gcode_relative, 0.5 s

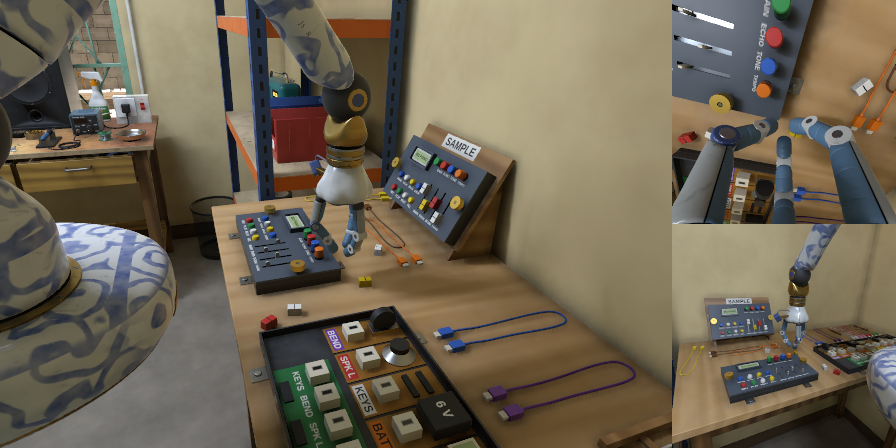R 500 155 68, 0 1 -100, 96 -26 0, 15, tips 0 -16 147, 13 7 146, -12 7 146. Base. Camera 269 -465 426, 30 85 -43, 95 -32 1

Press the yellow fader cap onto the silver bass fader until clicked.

G91 G1 X25.1 Y-28.2 Z-26.4 A0.0 B0.3 C4.5 S21.9
